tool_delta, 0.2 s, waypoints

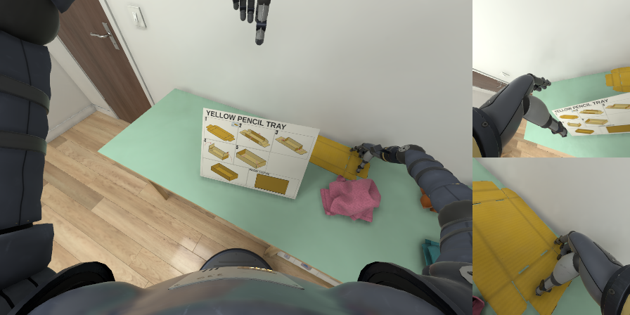R 566 663 454, -21 98 2, 14 1 99, 74, tips 14 -13 123, 14 107 123, 6 43 75, -10 40 66, -21 39 59. L 43 126 417, 0 100 0, 0 0 -100, 96, tips 15 12 123, 21 -106 124, 4 -106 125, -13 -107 122, -28 -104 102. Base. Head 0 55. Camera 674, 0 82 58, 100 0 0

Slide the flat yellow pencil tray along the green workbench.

R531516517503500495498t501502500i501498501m500500500r500500500l500500500 L502497501500500500500 E499500
